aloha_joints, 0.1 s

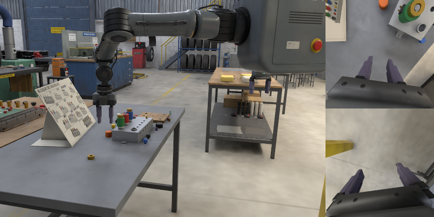R joints 101 43 -116 93 -72 7 139, 518 -289 205, 0 0 -100, 0 100 0, 94. L joints 99 85 -122 87 -67 2 -104, 358 609 136, 0 0 -100, -29 -96 0, 41. Torso joints 536. Base. Camera -891 730 485, 93 -29 -23, -29 -96 2
[1.730, 1.491, -2.126, 1.526, -1.176, 0.030, -1.823, 0.43, 1.764, 0.757, -2.017, 1.625, -1.251, 0.123, 2.428, 1.00, 0.536, 0.000, 0.000, 0.000]

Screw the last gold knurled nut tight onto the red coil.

[1.686, 1.574, -2.104, 1.518, -1.154, 0.022, -1.502, 0.43, 1.764, 0.757, -2.017, 1.625, -1.251, 0.123, 2.428, 1.00, 0.536, 0.000, 0.000, 0.000]
